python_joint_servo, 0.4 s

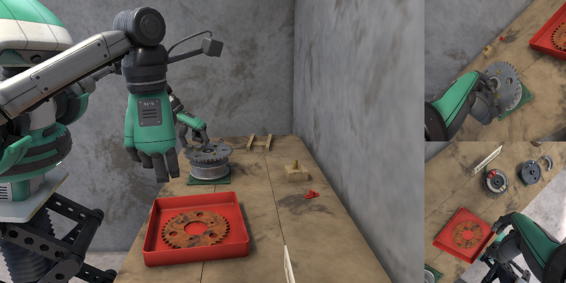R joints 114 74 -79 104 -77 111 -56, 450 -310 1059, 0 65 -76, -1 -76 -65, 39, tips 16 19 124, 24 74 125, 6 73 125, -10 40 66, -22 39 60. L joints 132 50 -125 123 66 -52 68, 500 120 913, -1 1 -100, -97 26 1, 2, tips 17 -35 106, 19 -58 108, 7 -45 63, -10 -42 56, -22 -41 51. Torso joints 201. Base. Camera 496 -802 1249, 6 95 -32, 99 -9 -7
right.servo_j([1.982, 1.291, -1.373, 1.816, -1.340, 1.935, -0.975])
right.gripper.move(0.039)
right.move_thumb(0.016, 0.019, 0.124)
right.move_index(0.024, 0.074, 0.125)
right.move_middle(0.006, 0.073, 0.125)
right.move_ring(-0.010, 0.040, 0.066)
right.move_little(-0.022, 0.039, 0.060)
left.servo_j([2.305, 0.874, -2.190, 2.151, 1.152, -0.906, 1.179])
left.gripper.move(0.002)
left.move_thumb(0.017, -0.035, 0.106)
left.move_index(0.019, -0.058, 0.108)
left.move_middle(0.007, -0.045, 0.063)
left.move_ring(-0.010, -0.042, 0.056)
left.move_little(-0.022, -0.041, 0.051)
torso.move(0.201)
base.move(0.000, 0.000, 0.000)

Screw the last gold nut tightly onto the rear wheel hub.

right.servo_j([1.982, 1.293, -1.374, 1.819, -1.341, 1.934, -0.975])
right.move_thumb(0.015, 0.019, 0.124)
right.move_index(0.024, 0.073, 0.125)
right.move_ring(-0.010, 0.040, 0.065)
right.move_little(-0.021, 0.039, 0.059)
left.servo_j([2.163, 0.984, -2.072, 1.991, 1.717, -0.702, 0.006])
left.gripper.move(0.000)
left.move_thumb(0.018, -0.041, 0.103)
left.move_index(0.019, -0.050, 0.104)
left.move_ring(-0.010, -0.042, 0.055)
left.move_little(-0.021, -0.041, 0.052)
